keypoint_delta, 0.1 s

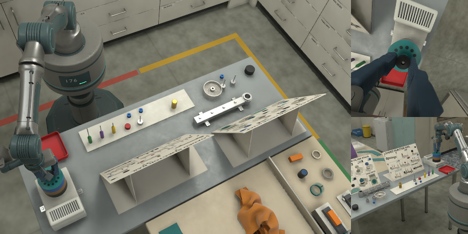R -362 1264 460, -1 100 0, -88 -1 -48, 30. Base. Camera 1444, 8 86 50, 100 -9 0

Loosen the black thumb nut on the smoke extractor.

R505501495470499493535500509 B500500500
